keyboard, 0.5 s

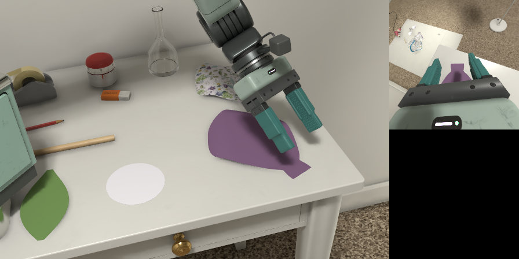R 143 493 609, 50 67 -55, -71 -4 -70, 66. Camera 1326, -3 62 79, 100 5 0

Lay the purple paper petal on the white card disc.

> d5 f23 w6 e5 l2
